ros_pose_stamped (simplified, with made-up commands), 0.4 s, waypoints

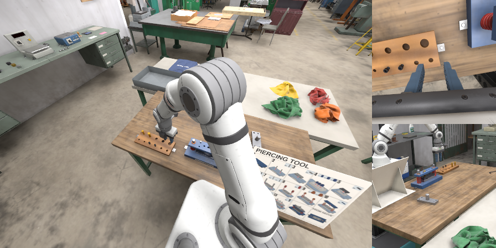R 297 439 128, 0 -2 -100, -6 -100 2, 35. Base. Camera -8 182 766, 56 26 -79, 42 -91 0
pose: {position: {x: 0.2971, y: 0.4394, z: 0.1281}, orientation: {x: 1.000, y: -0.028, z: -0.001, w: 0.010}}
gripper: {position: 0.0346}
base: {forward: 0.0000, left: 0.0000, turn_left: 0.000}

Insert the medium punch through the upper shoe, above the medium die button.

pose: {position: {x: 0.3134, y: 0.5983, z: 0.0958}, orientation: {x: 1.000, y: 0.019, z: -0.002, w: 0.006}}
base: {forward: 0.0001, left: 0.0000, turn_left: 0.000}
